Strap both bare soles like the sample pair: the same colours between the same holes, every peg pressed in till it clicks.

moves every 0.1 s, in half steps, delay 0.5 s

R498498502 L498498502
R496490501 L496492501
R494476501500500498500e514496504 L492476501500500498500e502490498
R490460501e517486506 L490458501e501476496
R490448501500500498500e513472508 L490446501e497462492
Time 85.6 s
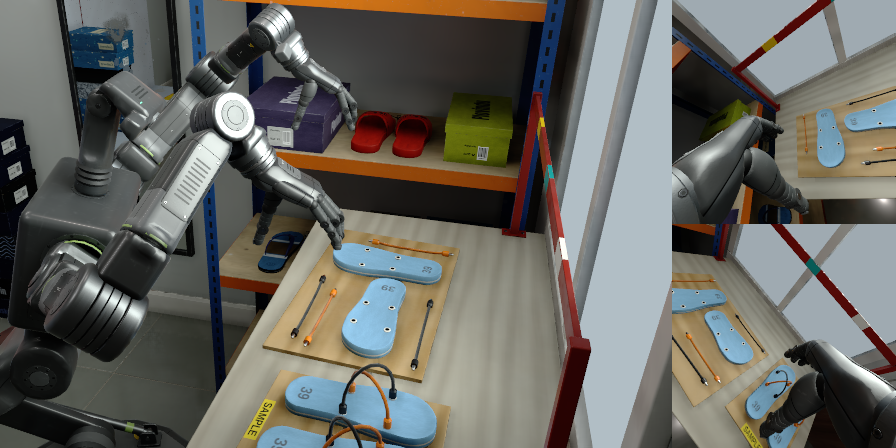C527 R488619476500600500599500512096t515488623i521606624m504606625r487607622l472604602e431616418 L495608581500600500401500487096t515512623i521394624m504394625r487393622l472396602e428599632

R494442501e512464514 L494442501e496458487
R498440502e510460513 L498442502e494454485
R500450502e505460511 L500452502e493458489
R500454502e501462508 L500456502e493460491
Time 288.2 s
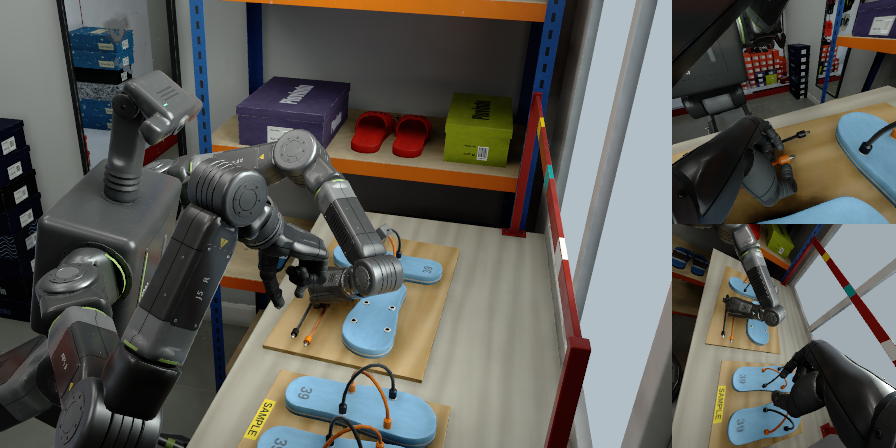C527 R488626446500600501572500570011t515529624i515565625m506544574r490540566l479539560e439638393 L503687540508582557596509472011t517472606i518435608m506457574r490460566l478461560e485620561

hold
Li501505500
Li501505500
Lt500498500i501505500
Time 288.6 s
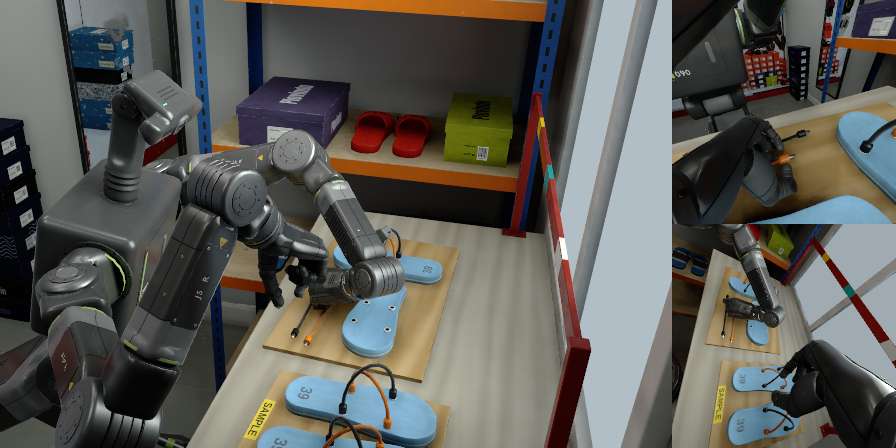C527 R488626446500600501572499570011t515529624i515565625m506544574r490540566l479539560e439638393 L503688540508582557596510472011t517471606i518435608m506457574r490460566l478461560e485619559

Lt500500501i500501500
Lt500499499i500503498
Lt501496497i501506497m500500497r500500497l501500497
Lt501494497i501507497
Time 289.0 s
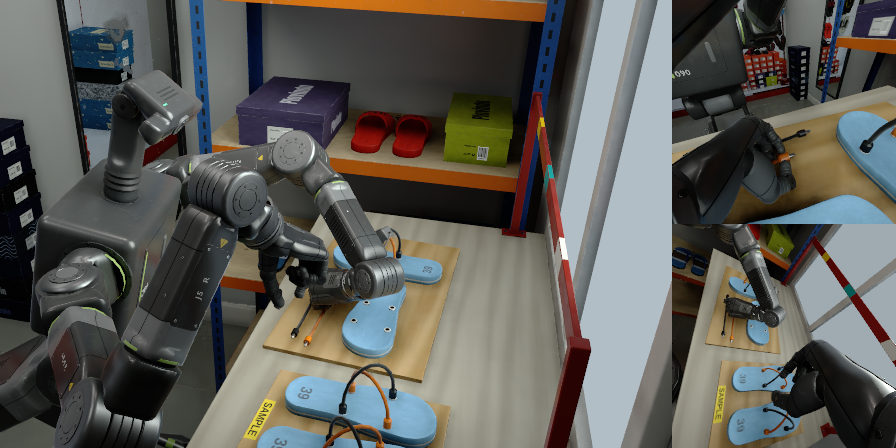C527 R488626446500600501572500570011t515529624i515565625m506544574r490540566l479539560e439638393 L503688540507582557596510472003t518467606i518440608m506457574r490460566l478461560e485619559

Lm500500497r500500497
Lt500494498m500500497r500500497l501500497
Lm500500497r500500497
Lm500500497r500500497l500500498
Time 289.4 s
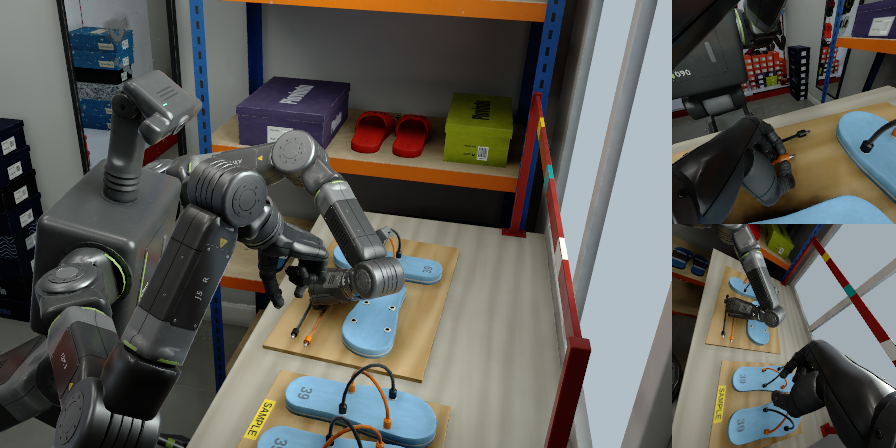C527 R488626446500600501572499570011t515529624i515565625m506544574r490540566l479539560e439638393 L503688540507582557596510472002t517467606i519443608m506457574r490460566l479461560e485619559

Lm500500497r500500497l500500498
hold
L498496502t501491496i502509495m500500497r500499498l500499498
L498490502
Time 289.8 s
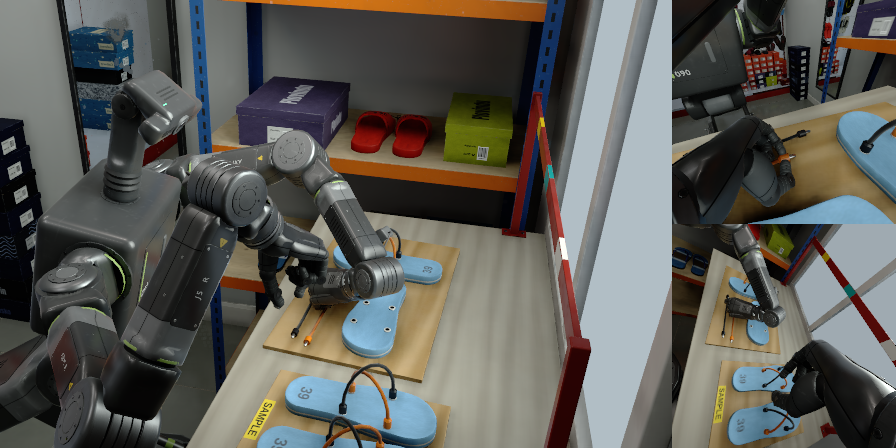C527 R488626446500600501572499570011t515529624i515565625m506544574r490540566l479539560e439638393 L503688540507582557596510472001t518466606i518443608m506457569r490460562l479461556e485619559

L500480500496498499500t501490495i502510494m500499498l500499499
L502470498490496501500t501493497i501508496m500499498r499499499l500499499e495482509
L505464495482494502500t500495498i500505498e494476515
L509460491473490505500r500499499l500499499e497480522
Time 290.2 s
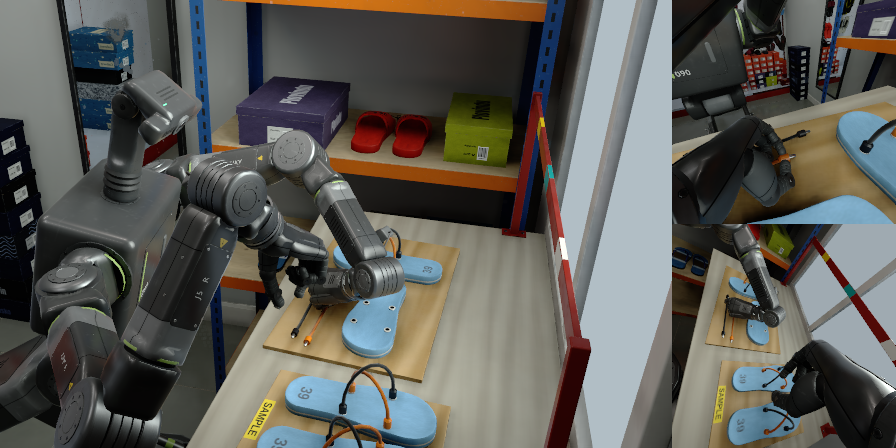C527 R488626446500600501572499570011t515529624i515565625m506544574r490540566l479539560e439638393 L503688540507582557596510472001t518466606i518443608m506456566r490460558l479461553e485619559

L512460487469488506500i501505497r500498499l500499500
L512458487465488506500t501495498m500500501
L512462485463488505500
L514466484463486505500e507514539
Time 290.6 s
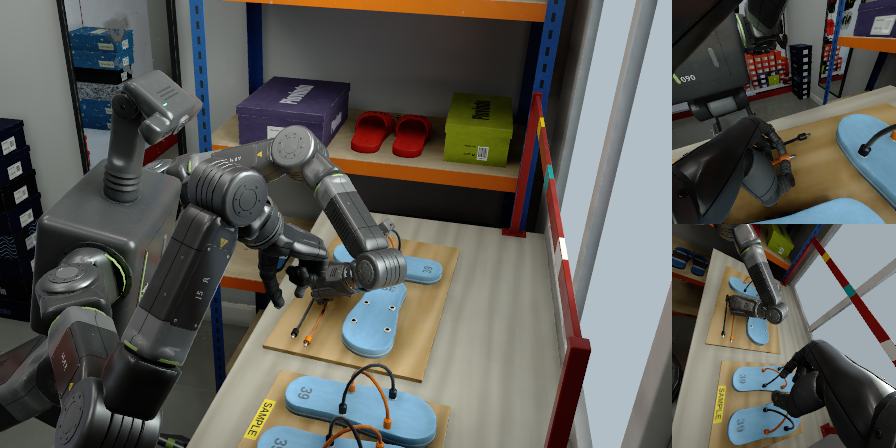C527 R488626446500600501572499570011t515529624i515565625m506544574r490540566l479539560e439638393 L504683539506585553596510474002t518466607i519444608m506456563r490459557l478459552e484617560

L517476480463486505500i501506497e513528538
L519484476463486503500t501494497m500499499e514534534
L523490475464488501500
L524496473464488501500i501506496
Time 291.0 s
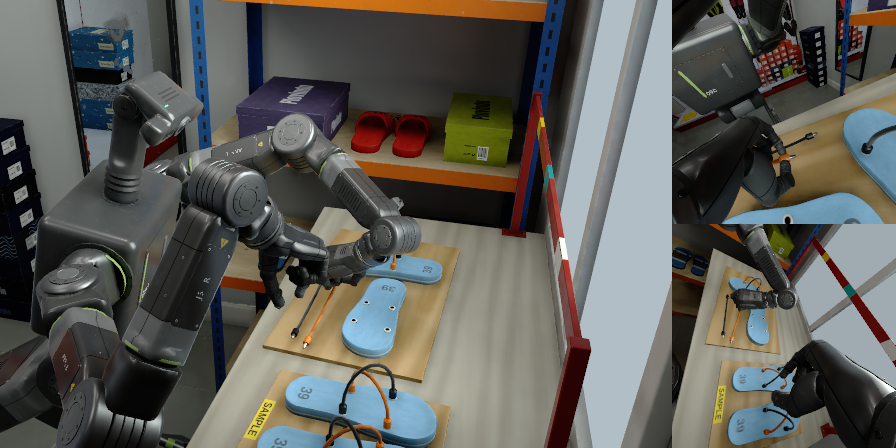C527 R488626446500600501572499570011t515529624i515565625m506544574r490540566l479539560e439638393 L506676535499595532598508479002t517466607i519444609m506455563r490457556l478458551e484614567

L524496469462488501500
L522498469460488501500l500500499e512538518
L524498471460488501500
L524498471462488499500
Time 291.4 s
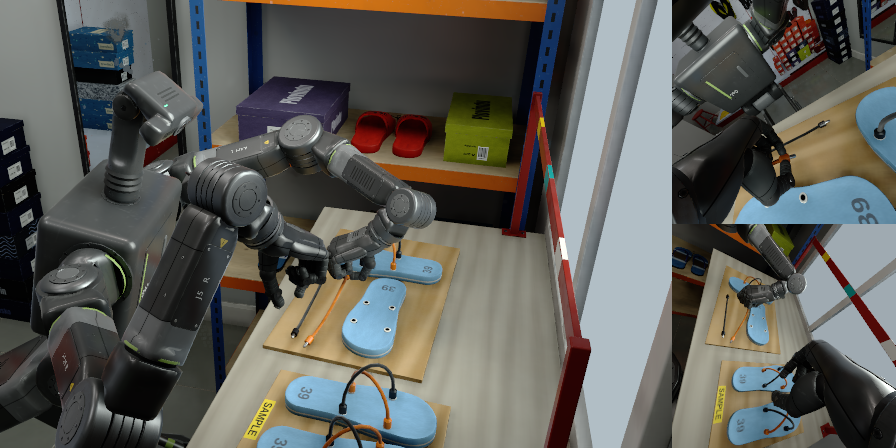C527 R488626446500600501572500570011t515529624i515565625m506544574r490540566l479539560e439638393 L510672529494600506599506487002t518466607i518444609m506455563r490457556l478458551e486617575

L524498471462488499500e508540517
L522498469462488497500e508544519
L524500471462488497500e508552517
L524496471460488497500
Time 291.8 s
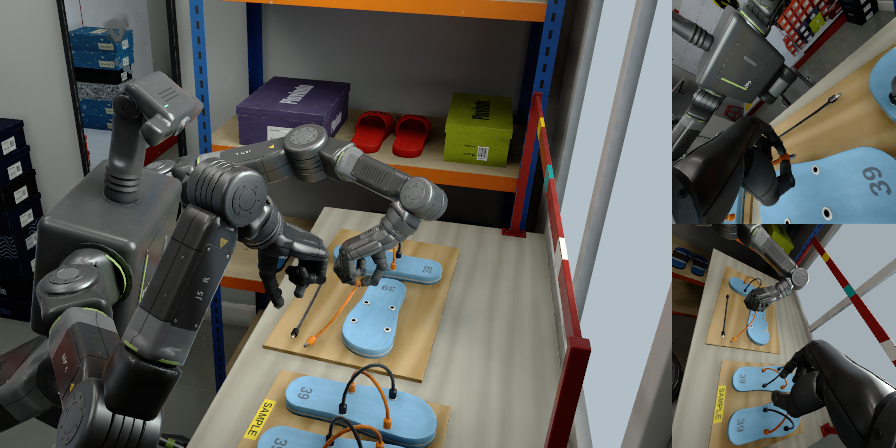C527 R488626446500600501572499570011t515529624i515565625m506544574r490540566l479539560e439638393 L515671522494597478600505494002t518466606i518444608m506455563r490457556l478458551e488623579

L524500471460488497500e504552515
L522500473460488495500e504558515
L519506474463490493500e500560514
L517512480467490494500e498556514
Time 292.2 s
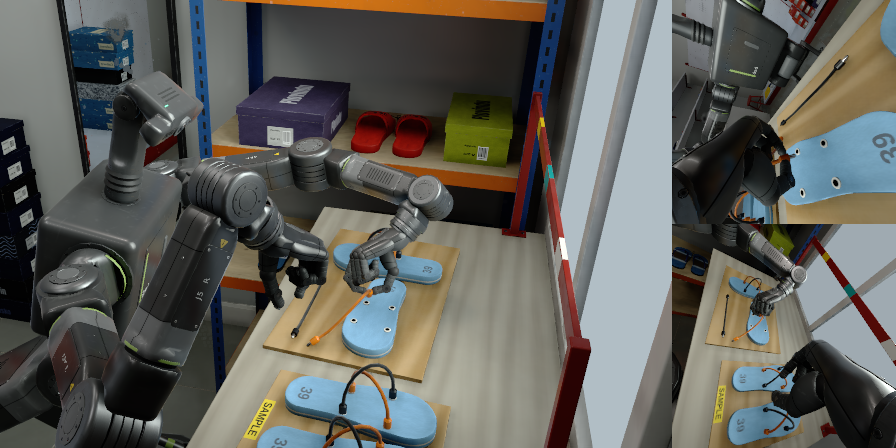C527 R488626446500600501572500570011t515529624i515565625m506544574r490540566l479539560e439638393 L521671514498588453600503502002t518466606i518444608m506455563r490457556l478458550e490631583

L512520485472492494500e497554512
L505524491480494496500e497548510
L502520496488496497500e495534505
L498514500494500497500
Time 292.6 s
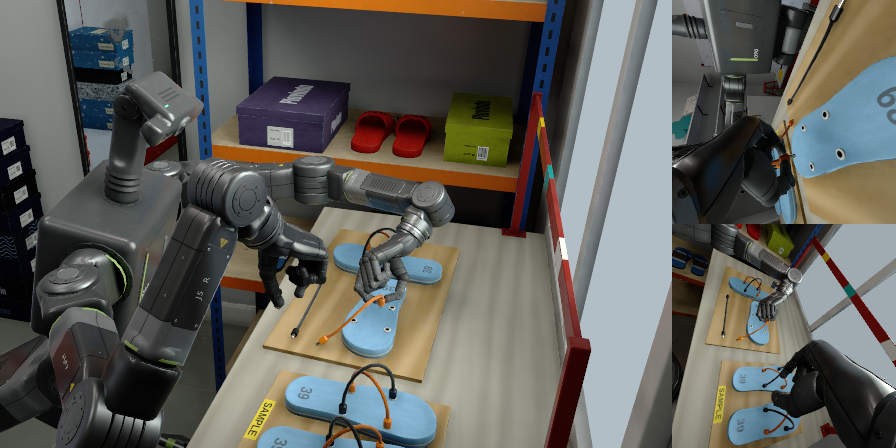C527 R488626446500600501572499570011t515529624i515565625m506544574r490540566l479539560e439638393 L526671507505572430600502509002t518466606i518444608m506455563r490457556l478458550e490642586

L498506502496500498500
hold
hold
L498498502
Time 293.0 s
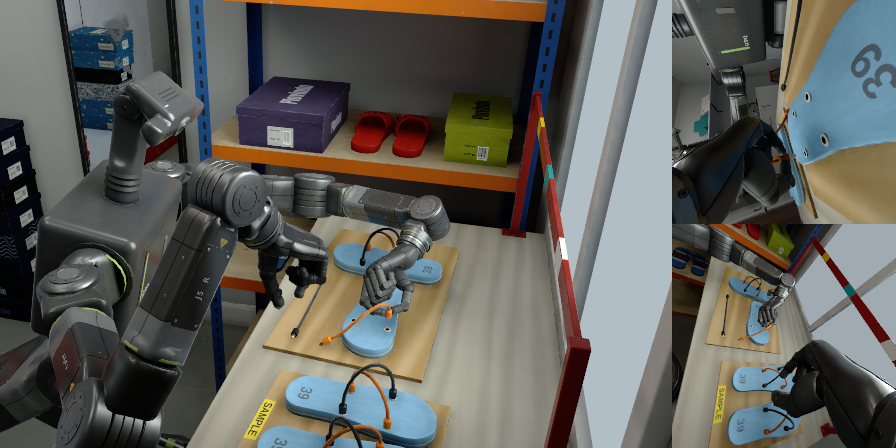C527 R488626446500600501572500570011t515529624i515565625m506544574r490540566l479539560e439638393 L529675503511558419599501514002t518466606i518444608m506455563r490457556l478458550e490653589

hold
hold
L496502501496500501500
L496506501492500503500
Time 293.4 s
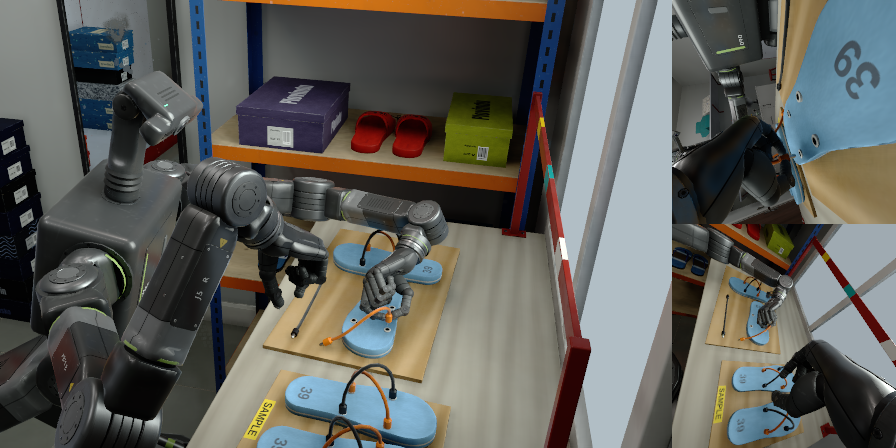C527 R488626446500600501572499570011t515529624i515565625m506544574r490540566l479539560e439638393 L529676503512556418599500514002t518466606i518444608m506455563r490457556l478458550e489655590

L498506502e499524494
L498504502e499520492
L498506500
L498506502
hold
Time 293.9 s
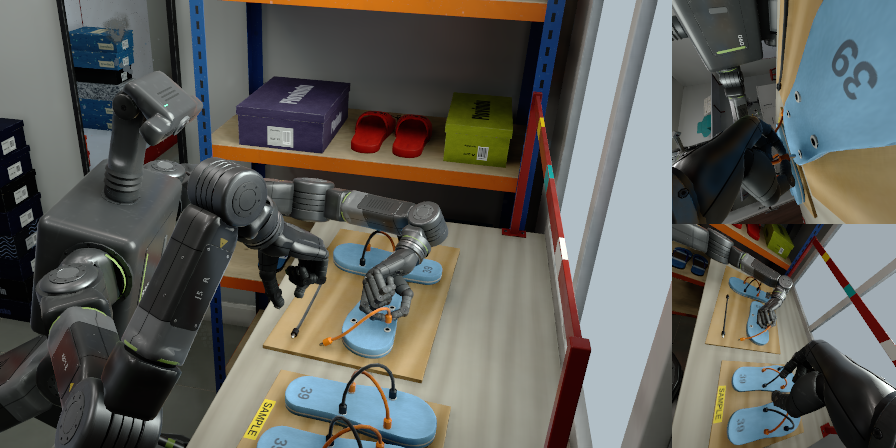C527 R488626446500600501572499570011t515529624i515565625m506544574r490540566l479539560e439638393 L529677503511555417599501514002t518466606i518444608m506455563r490457556l478458550e489656590

hold
hold
hold
hold
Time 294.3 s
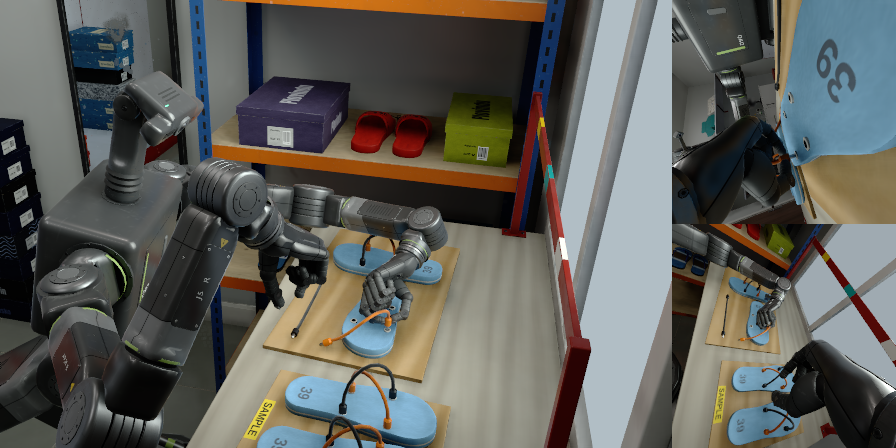C527 R488626446500600501572499570011t515529624i515565625m506544574r490540566l479539560e439638393 L529678503511553416599502514002t518466606i518444608m506455563r490457556l478458550e489660590

hold
L498500502t501493496i502508496l501500501
L498502502500500502500t501489495i502511494
L500502502501500504500t501489494
L500502502t501487494i502512493
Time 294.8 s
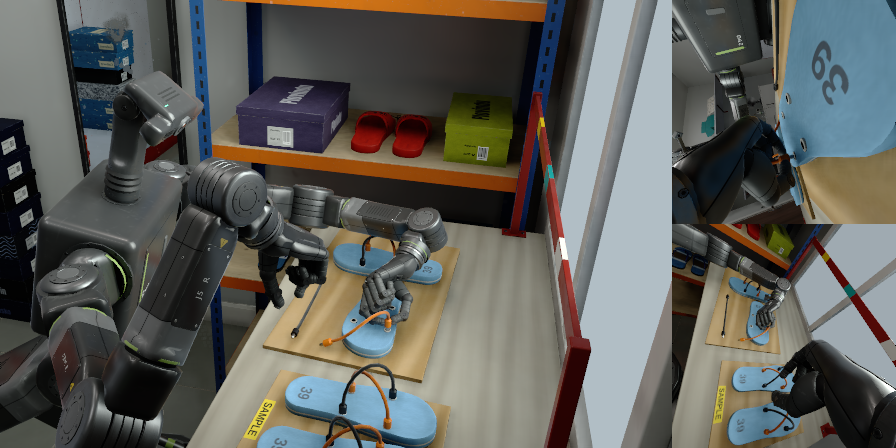C527 R488626446500600501572499570011t515529624i515565625m506544574r490540566l479539560e439638393 L529679503511554416599502514002t518466606i518444608m506455563r490457556l478458550e489660590

L498504502500500502500t502486492i503514491
Lt502485491i501516489
L500502502500500502500t504483490i499517488
L498500500t505482489i502518487
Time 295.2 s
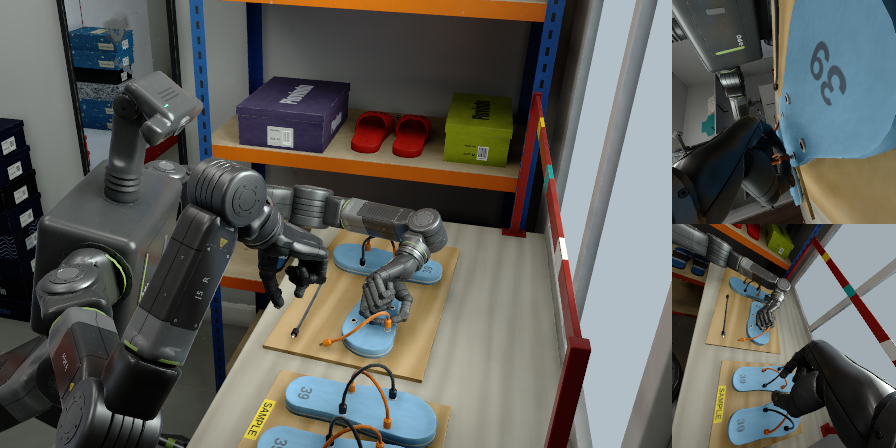C527 R488626446500600501572499570011t515529624i515565625m506544574r490540566l479539560e439638393 L529679503511554416599503514002t517466606i518444609m506455563r490457556l478458551e489660590

Lt504486492i502515490r500500499l500500499
Lt504485492i503515490
Lt504483491i503517489
Lt504482490i503518487
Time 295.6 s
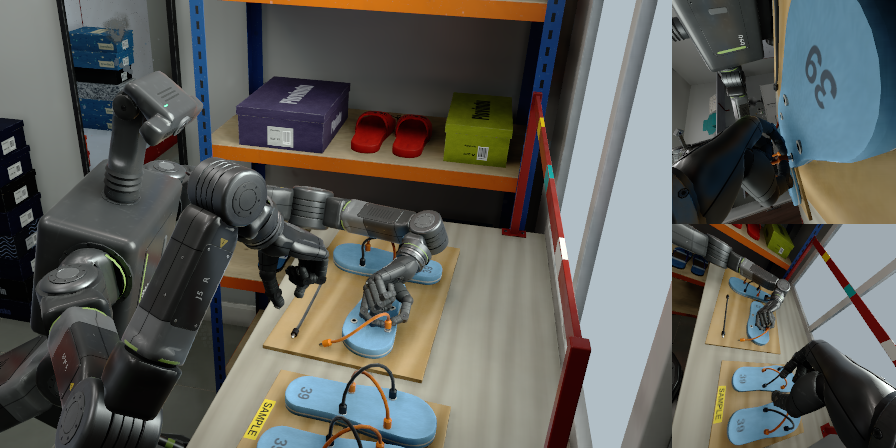C527 R488626446500600501572500570011t515529624i515565625m506544574r490540566l479539560e439638393 L529680503510554416599504514002t515466606i520443609m506455563r490457556l478458551e489661589

hold
hold
hold
L498500502
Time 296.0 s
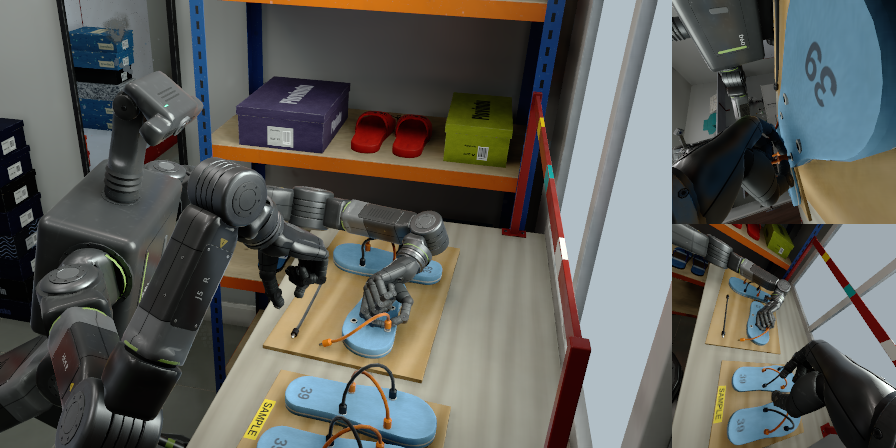C527 R488626446500600501572499570011t515529624i515565625m506544574r490540566l479539560e439638393 L529680503509554417599505514002t516466606i519443609m506455563r490457556l478458550e489661589

L498502502498500502500
hold
L498502502500500502500
hold
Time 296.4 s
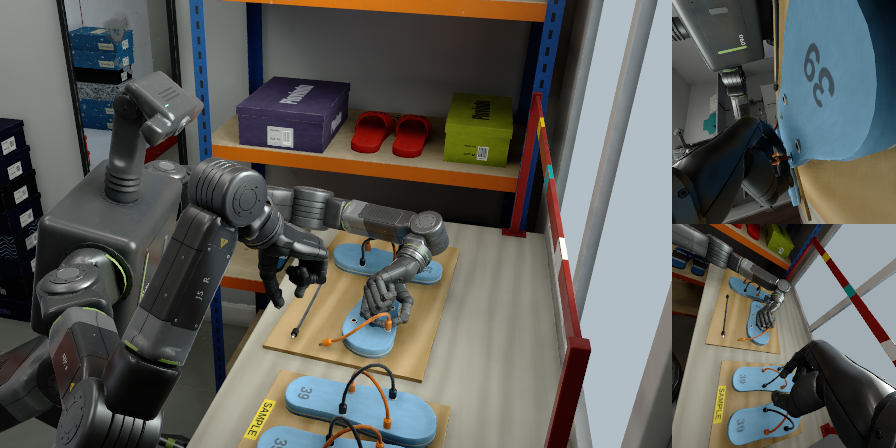C527 R488626446500600501572499570011t515529624i515565625m506544574r490540566l479539560e439638393 L529680503509554417599505514002t516466606i518444609m506455563r490457555l478458550e489661589

hold
hold
L498504500500500502500
hold
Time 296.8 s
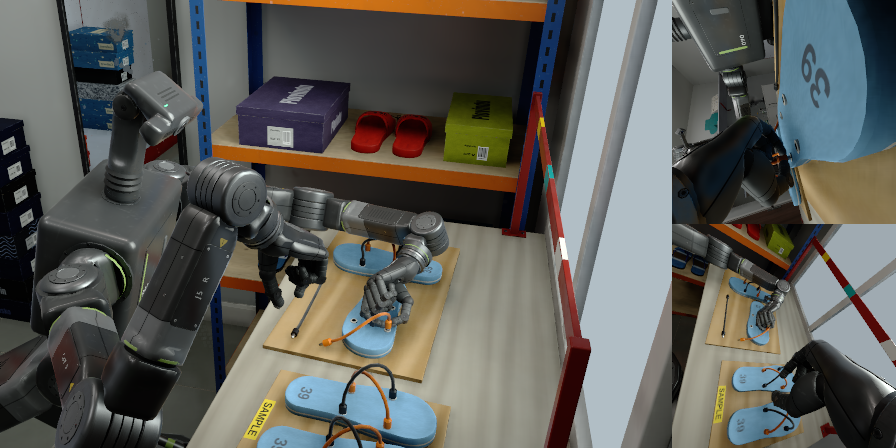C527 R488626446500600501572499570011t515529624i515565625m506544574r490540566l479539560e439638393 L529680503509554416599506514002t516466606i518443609m506455563r490457555l478458550e489661589

L498506502502500502500
hold
hold
hold
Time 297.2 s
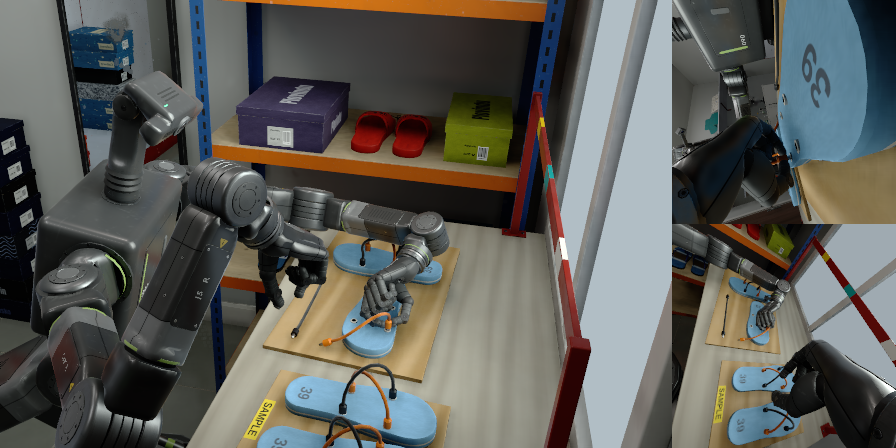C527 R488626446500600501572499570011t515529624i515565625m506544574r490540566l479539560e439638393 L529680503509554416599506514002t516466606i518443609m506455563r490457555l478458550e489661588

hold
hold
L498502502500500498500t505485492i503515489
L498498502t504489495i502511493
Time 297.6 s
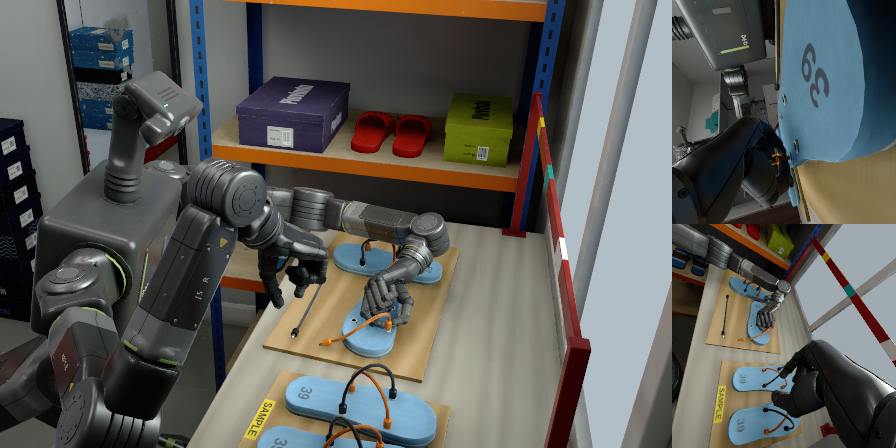C527 R488626446500600501572499570011t515529624i515565625m506544574r490540566l479539560e439638393 L529681503508554416599507514002t516466606i518443609m506455563r490457555l478458550e489661588

L498498502500500498500t501496499i500504498
Lt500501500i500499500
hold
Lt500502500i500498500
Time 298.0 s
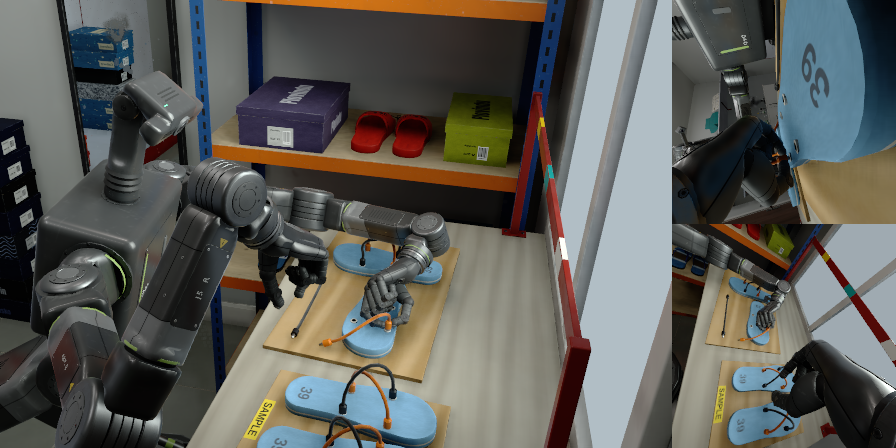C527 R488626446500600501572499570011t515529624i515565625m506544574r490540566l479539560e439638393 L529681503508554417599507514002t516466606i518443609m506455563r490457555l478458550e489661588

Lt500503500i500497500
Lt500506501i499493499m500501502r500501502l500501501
Lt500505500m500501505l500501503
L498498502t501501500m500500506r500501505l501502506
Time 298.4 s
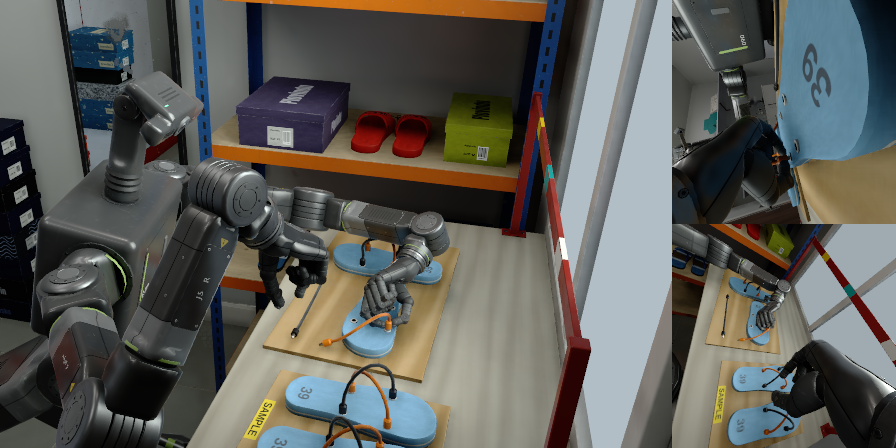C527 R488626446500600501572500570011t515529624i515565625m506544574r490540566l479539560e439638393 L529681503509555417599506514003t516466606i518443609m506455563r490457555l478458550e489661588

Lm500500506l500500504
L498496502m500500505r500501506l500500502
L499486496500500498500m500501505l500500502
L499476492501500496500m500500502r500502503
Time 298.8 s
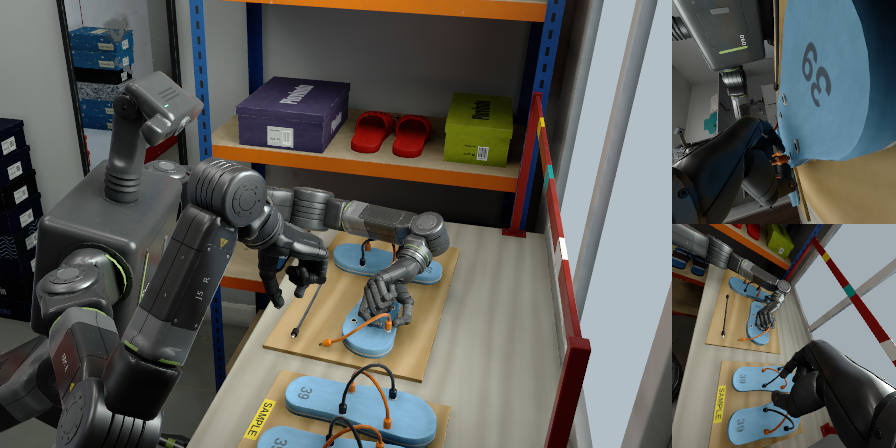C527 R488626446500600501572499570011t515529624i515565625m506544574r490540566l479539560e439638393 L529681503509555417599506514010t516471607i518437608m506455564r490458556l478459551e489661588

L499474492501500494500m500500502r500500502
L499480496m500500501r500500502l501500502
L498486500498500498500
hold
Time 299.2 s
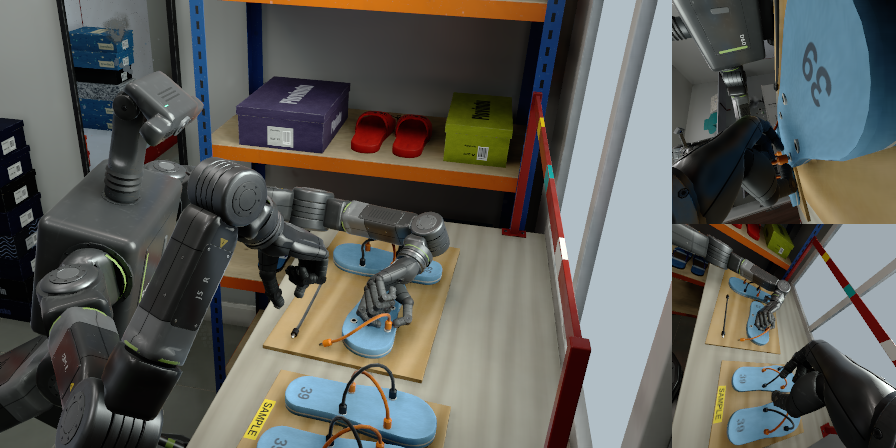C527 R488626446500600501572499570011t515529624i515565625m506544574r490540566l479539560e439638393 L529680503509555417599506514011t517471607i517435608m506456571r490459563l478460556e489661588

Ll500501501
Lt501497500i501503500
Lt501495500i501506500
hold
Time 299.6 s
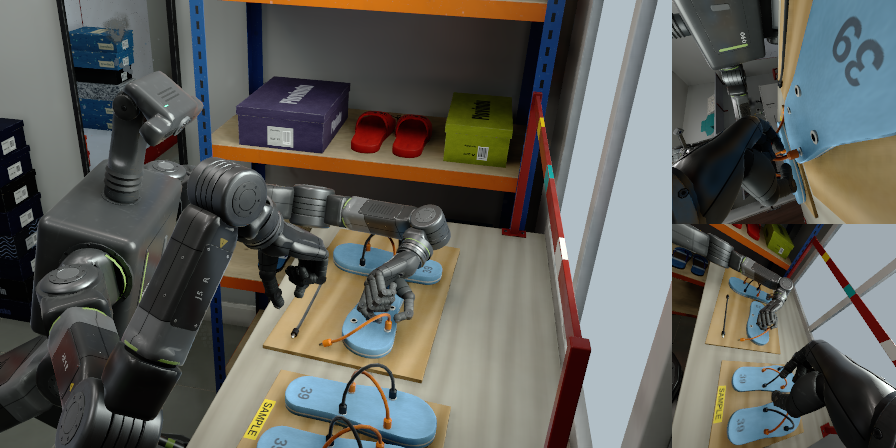C527 R488626446500600501572499570011t515529624i515565625m506544574r490540566l479539560e439638393 L530676501510555417599503514010t517471607i517435608m506456574r490460566l478460558e489658587

Lt500497500i500506500
Li501506500
Lt500499500i501506500
Lt500498500i501506499
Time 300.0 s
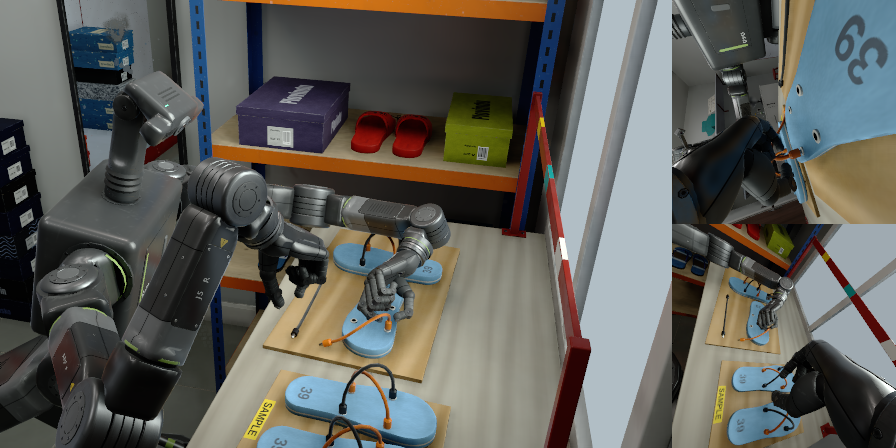C527 R488626446500600501572499570011t515529624i515565625m506544574r490540566l479539560e439638393 L530676501510554417599503514008t517469607i518437608m506456574r490460566l478461559e489658587

Lt500497500i501506499
Lt500496500i501506498
Lt500499500i500501499
Lt500497498i500504497r500500499
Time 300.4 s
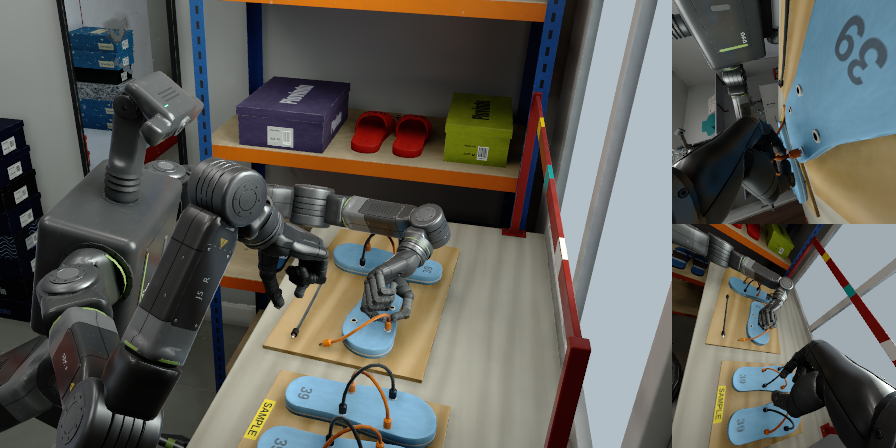C527 R488626446500600501572499570011t515529624i515565625m506544574r490540566l479539560e439638393 L530676501510554417599503514000t518465607i519444609m506456574r490460566l478461559e489658587

Lt500495497i501507496m500500497r500500497l501499498
L498500500500500498500t500493496i501509495
Lm500500497r500500497l501500497
L498500502501500496500m500500497r500500497l500500498
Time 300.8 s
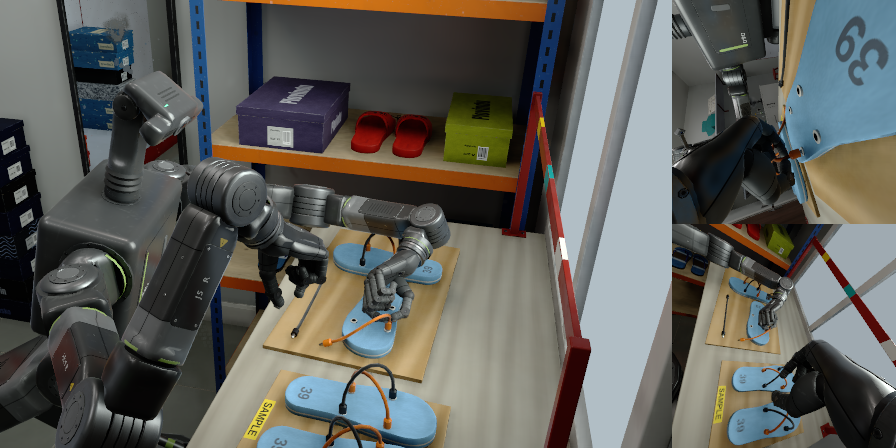C527 R488626446500600501572499570011t515529624i515565625m506544574r490540566l479539560e439638393 L530676501510554417599503514000t518464607i520447610m506456574r490460566l478461559e489658587

Lm500500497r500500497l500500498
Lm500500497r500500497l500500498
Lm500500497r500500497l500499498
Lm500500497l500499498
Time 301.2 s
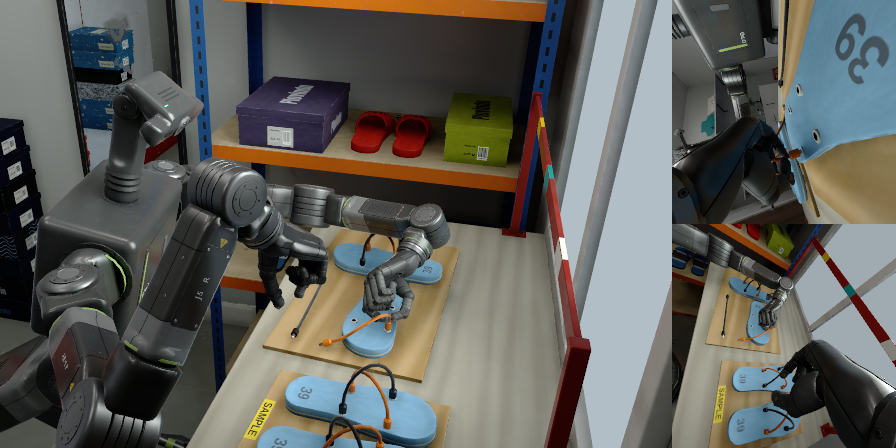C527 R488626446500600501572499570011t515529624i515565625m506544574r490540566l479539560e439638393 L530676501511554417599502514000t518464606i519448609m506456571r490460564l479460558e489658587

Lm500500497r500499498l500499498
Lm500500497r500499498l500499498
Lm500499498l500499498
L500502502t501488494i503512492m500499500r499498499l500500499
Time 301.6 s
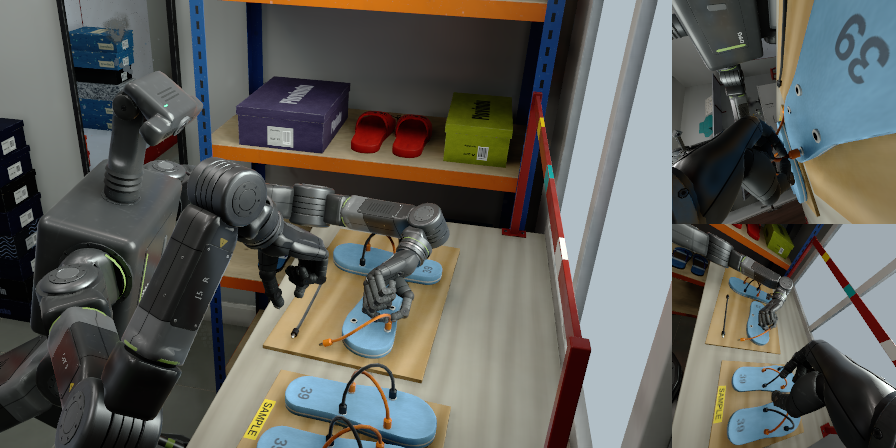C527 R488626446500600501572499570011t515529624i515565625m506544574r490540566l479539560e439638393 L530676501512554417599500514000t518464606i519448609m507456568r490460560l479460555e489658588

L499506504500500502500t502482489i504518487
L498510504499500504500t502480487i505519485
L498512504499500506500t502481488m500500499
L500516502499500506500r500500499
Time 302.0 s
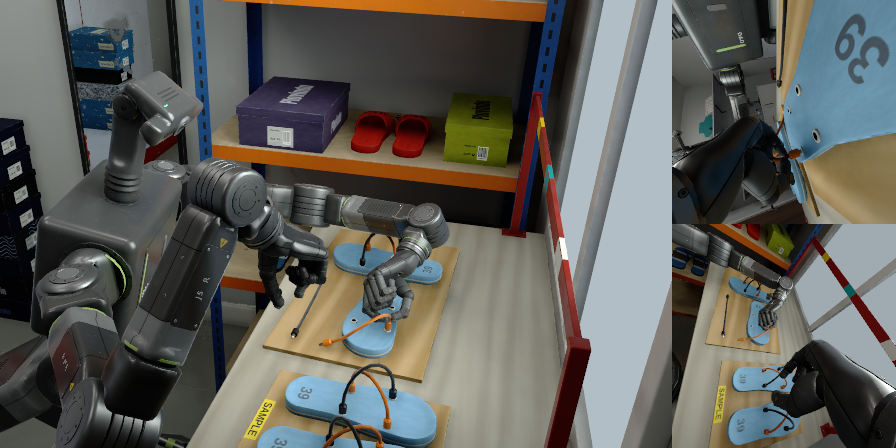C527 R488626446500600501572499570011t515529624i515565625m506544574r490540566l479539560e439638393 L530676501512554417599500514000t518464606i519448609m507456564r490459557l478459552e489658588

L499516504l500499500
L499514504499500504500
L499514504499500504500i504518487
L499516504499500504500r500499500
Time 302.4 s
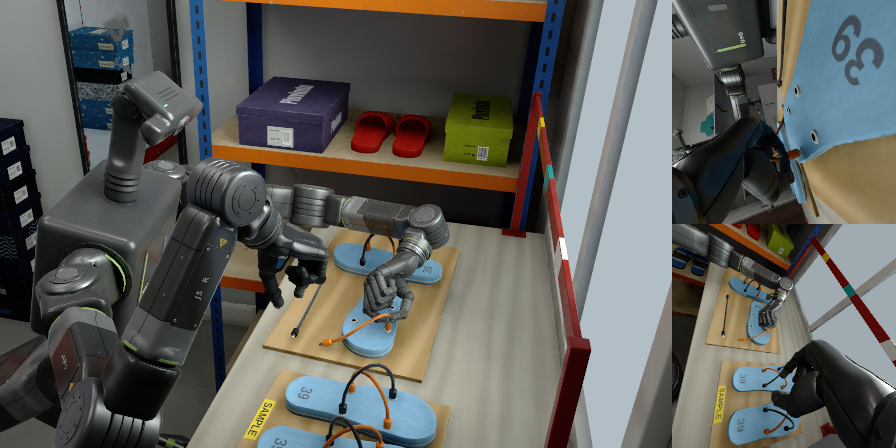C527 R488626446500600501572499570011t515529624i515565625m506544574r490540566l479539560e439638393 L530676501511554417599502514000t519462605i519449607m507455564r490457557l478459551e489659587

L499518504
hold
L499518504502500502500
hold
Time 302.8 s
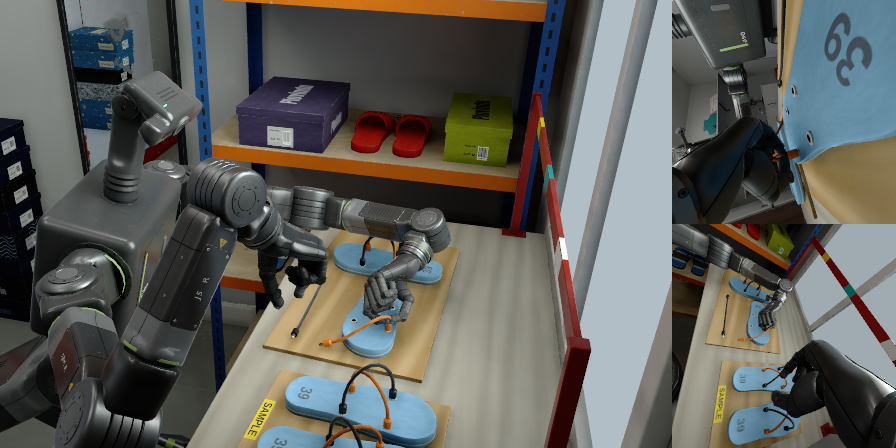C527 R488626446500600501572499570011t515529624i515565625m506544574r490540566l479539560e439638393 L530677501509554416599505514000t518461605i519449607m507455563r490457556l478458551e489660586

hold
L499508506
L499500506500500500500t502483490i504517488e502494502
L499500504t501489494i502510493m500500502r500501501l501501501
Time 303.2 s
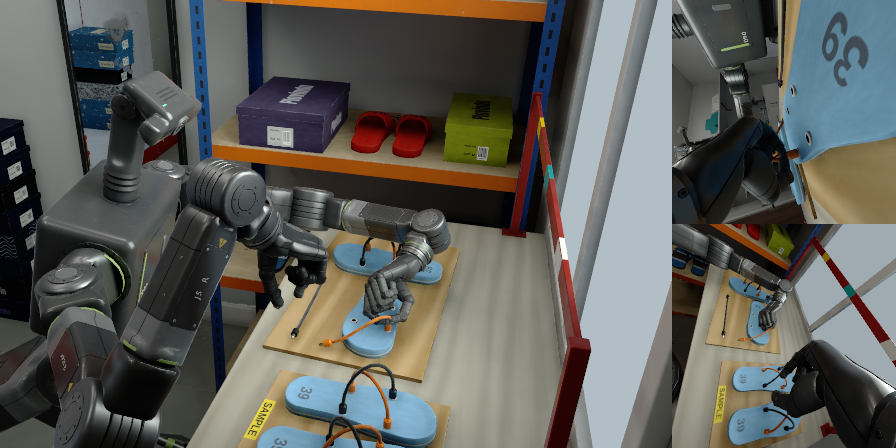C527 R488626446500600501572499570011t515529624i515565625m506544574r490540566l479539560e439638393 L530678501509554416599506514000t518461604i520449607m507455563r490457556l478458551e489660586

L499500504t500501500i500497498m500501504r500501504l501502505
Lt499510503i498487501m500503508r500502505l501502507
Lt500512503i498486501m499501509r500502507l500501503
Lt500510503i498488501m499500506l500500502
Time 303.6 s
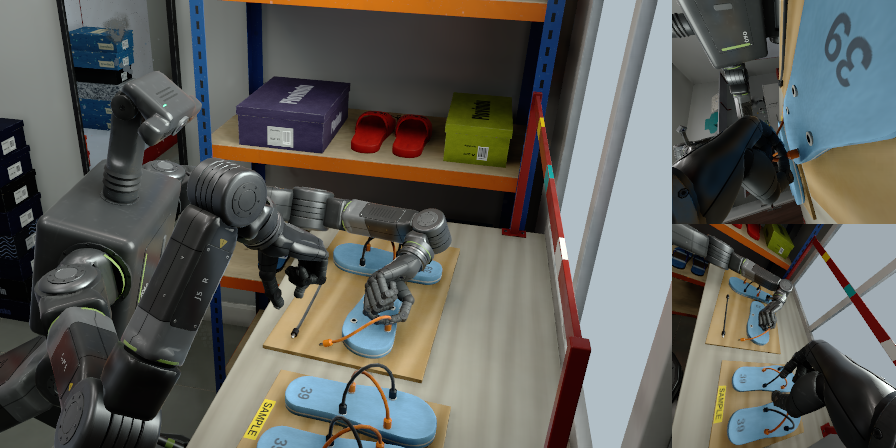C527 R488626446500600501572500570011t515529624i515565625m506544574r490540566l479539560e439638393 L530678501509554417599506514000t518461605i519449607m507455563r490457556l478458551e489660585

Lt500503499i499496500m500499503r500501503l500500502
Lr500500502
Lt500499499i500502500
L498496502500500498500l501501501
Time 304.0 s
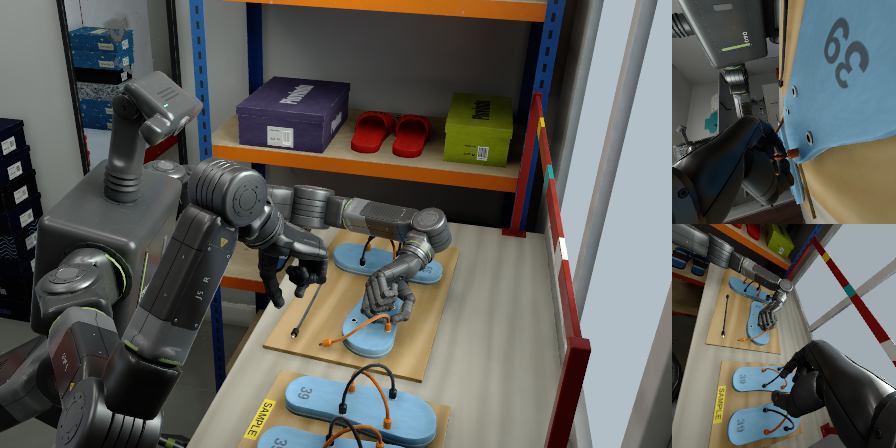C527 R488626446500600501572500570011t515529624i515565625m506544574r490540566l479539560e439638393 L530678501509554417599506514003t517467606i518440607m507457569r490459561l478460557e489659586

L498494504
L497490508501500496500
L496490514
L495484524
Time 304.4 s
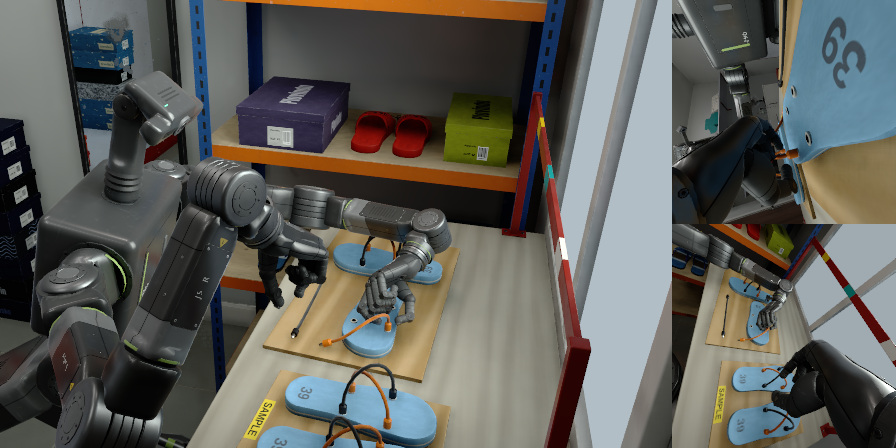C527 R488626446500600501572499570011t515529624i515565625m506544574r490540566l479539560e439638393 L530678501509554416599506514012t517472606i517433608m506457574r490460566l478460559e489659586

L494478530500500498500
L494466533504500499500
L494454533508500499500
L495436526512500500500
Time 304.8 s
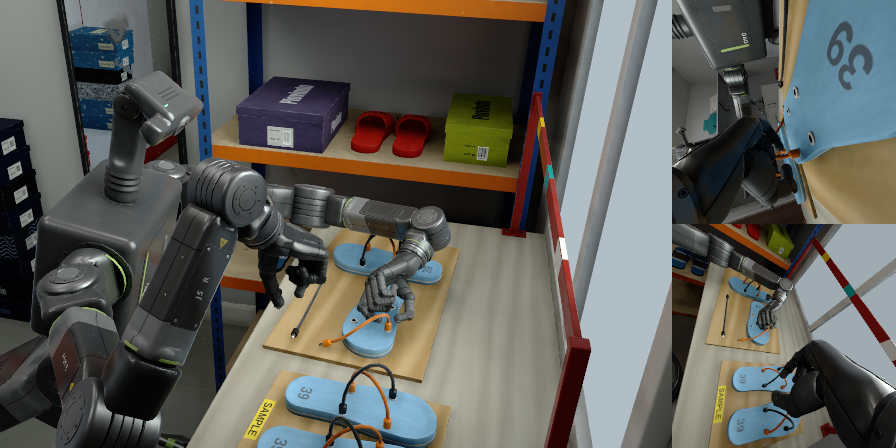C527 R488626446500600501572499570011t515529624i515565625m506544574r490540566l479539560e439638393 L530677502510554417599504514012t517472606i517434608m506457574r490460566l479461560e489658587

L496426518516500500500e507440491
L497424508520502501500e505432476
L498430504520500501500e506436467
L498446500514500502500e504452470
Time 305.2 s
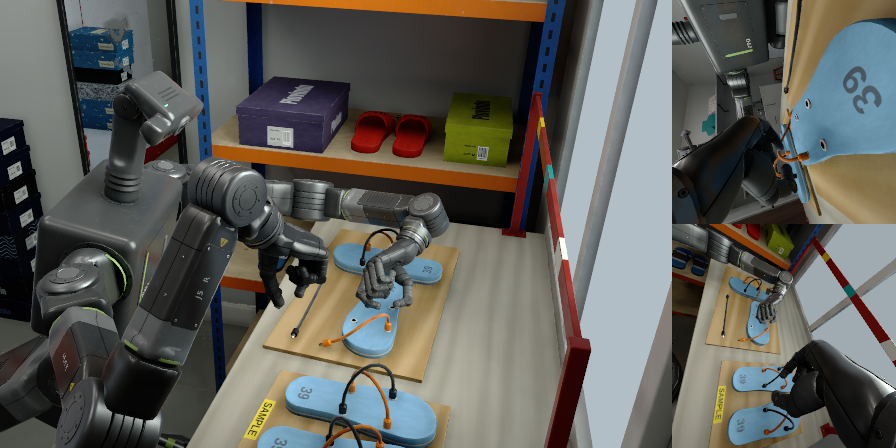C527 R488626446500600501572499570011t515529624i515565625m506544574r490540566l479539560e439638393 L529672507510556418599503514012t517472606i517434608m506457574r490460566l479461560e489657592

L498464502508500501500
L500484502504500499500
L498492502502500498500
hold
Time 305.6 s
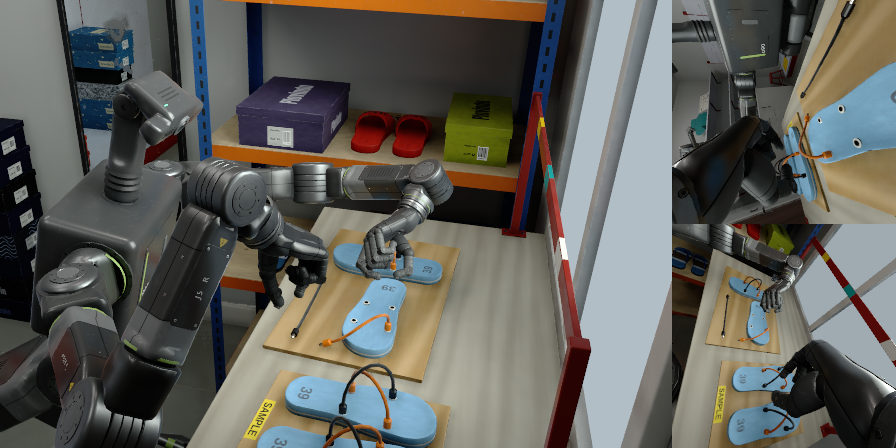C527 R488626446500600501572499570011t515529624i515565625m506544574r490540566l479539560e439638393 L529658511510565425599501514012t517472606i517434608m506457574r490460566l479461560e490646591

hold
hold
Lt500500501i499499502
Lt501506509i498491511
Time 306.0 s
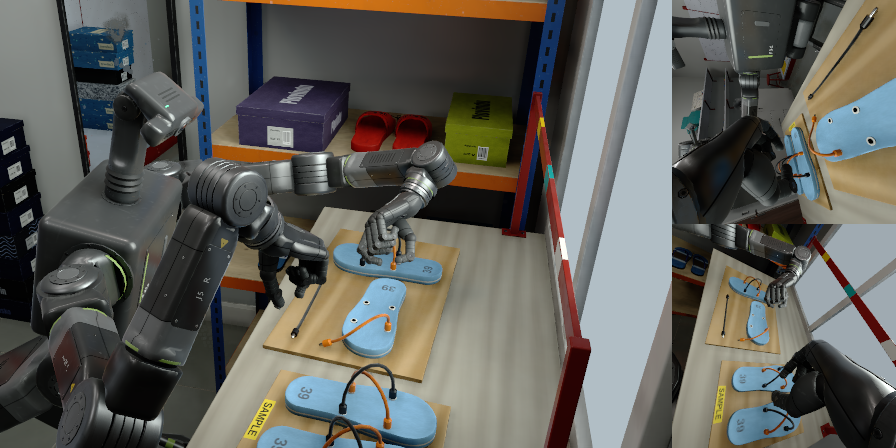C527 R488626446500600501572500570011t515529624i515565625m506544574r490540566l479539560e439638393 L529651510510570429599500514012t517472606i517434608m506457574r490460566l479461560e490639587

Lt501521517i497476517
Lt500531515i499469512
Lt498531506i501476504
Li501485499
Lt498509499
hold
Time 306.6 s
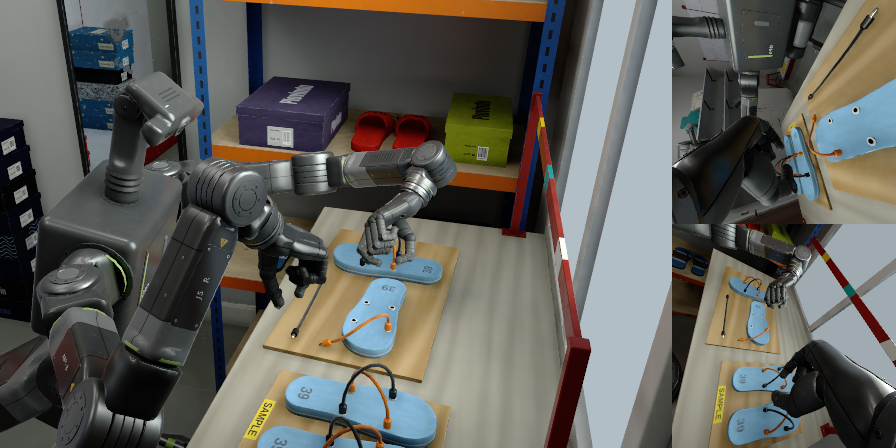C527 R488626446500600501572499570011t515529624i515565625m506544574r490540566l479539560e439638393 L529651510510570429599500514015t518474610i516431613m506457574r490460566l479461560e490638587

Lt499501500
L496498501502498500500t500490501i500505501
L492498499504496501500t500489501i500511501
L487496494508492501500t500486501i500512501
